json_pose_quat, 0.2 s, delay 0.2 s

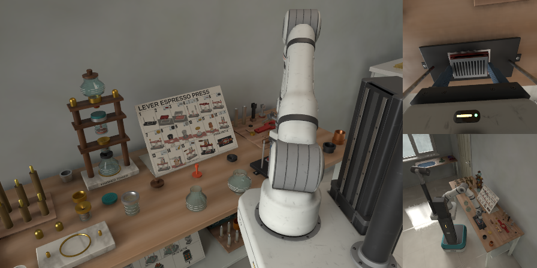R -105 -475 41, 0 0 -100, -90 -43 0, 83. Base. Camera 331 545 717, -9 -88 -47, -99 11 -2
{"arm": {"position": [-0.105, -0.475, 0.041], "rotation": [0.001, -0.845, 0.536, 0.001], "gripper": 0.083}, "base": [0.000, 0.000, 0.000]}

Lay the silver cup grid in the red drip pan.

{"arm": {"position": [-0.106, -0.475, 0.036], "rotation": [0.000, -0.845, 0.536, 0.001], "gripper": 0.077}}
